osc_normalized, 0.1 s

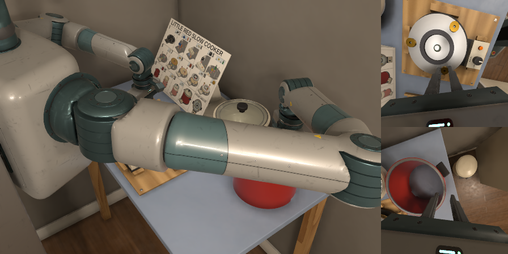R 500 -427 181, 0 0 -100, -70 -71 0, 38. L 515 101 96, 0 1 -100, -100 -1 0, 24. Base. Camera -251 -665 961, 62 46 -64, 58 -81 -2

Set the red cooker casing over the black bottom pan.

[0.000, 0.000, 0.000, 0.000, 0.000, 0.000, 0.41, 0.004, 0.000, -0.007, -0.002, -0.009, 0.204, 0.68, 0.000, 0.000, 0.000]
